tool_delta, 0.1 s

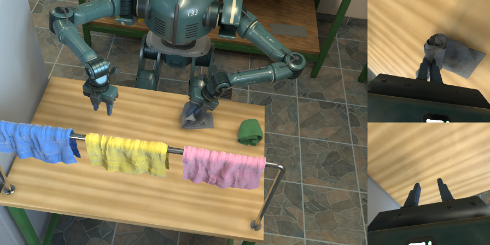R -206 1205 977, 0 100 0, 93 0 -36, 43. L 121 1342 1086, -47 88 -4, 88 47 8, 7. Base. Camera 2210, 6 79 61, 100 -7 0

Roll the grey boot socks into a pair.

L502514496514496493497 B500500500
